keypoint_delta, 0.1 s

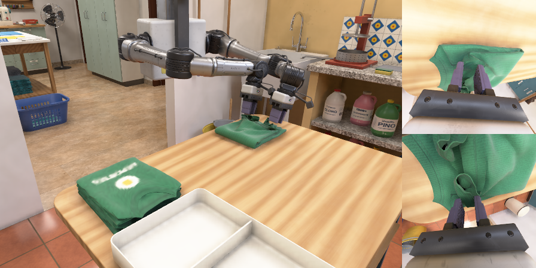R 204 421 1156, -17 95 -26, -65 -31 -69, 23. L 299 421 1065, -27 95 -16, -65 -31 -69, 24. Base. Camera 482, 1 42 91, 100 -1 0

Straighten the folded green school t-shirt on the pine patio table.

R488490488515502514514509513 L487490488514509512515502513 B500500500
